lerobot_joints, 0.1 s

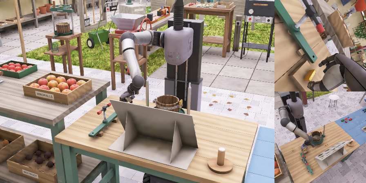R joints 106 15 38 81 103 81 -38, 499 -152 81, -16 5 -99, -2 -100 -5, 31, tips 12 9 104, 13 70 105, 5 37 63, -8 34 55. Torso joints 778. Base. Camera 2022 666 938, -82 -40 -40, -43 90 -2
{"j1.pos": 105.8, "j2.pos": 15.1, "j3.pos": 38.4, "j4.pos": 80.7, "j5.pos": 103.2, "j6.pos": 80.7, "j7.pos": -37.7, "grip.pos": 39, "thumb_x.pos": 12.4, "thumb_y.pos": 9.2, "thumb_z.pos": 104.1, "index_x.pos": 12.8, "index_y.pos": 69.5, "index_z.pos": 105.4, "middle_x.pos": 5.3, "middle_y.pos": 36.9, "middle_z.pos": 62.7, "ring_x.pos": -8.4, "ring_y.pos": 34.1, "ring_z.pos": 55.3, "t1.pos": 778.1, "forward.pos": 0.0, "left.pos": 0.0, "turn_left.pos": 0.0}

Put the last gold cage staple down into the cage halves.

{"j1.pos": 103.1, "j2.pos": 14.2, "j3.pos": 37.8, "j4.pos": 79.8, "j5.pos": 102.0, "j6.pos": 78.9, "j7.pos": -36.1, "grip.pos": 39, "thumb_x.pos": 12.4, "thumb_y.pos": 8.9, "thumb_z.pos": 104.1, "index_x.pos": 12.8, "index_y.pos": 69.8, "index_z.pos": 105.4, "middle_x.pos": 5.3, "middle_y.pos": 36.9, "middle_z.pos": 62.8, "ring_x.pos": -8.4, "ring_y.pos": 33.5, "ring_z.pos": 54.8, "t1.pos": 778.1, "forward.pos": 0.1, "left.pos": 0.0, "turn_left.pos": 0.0}
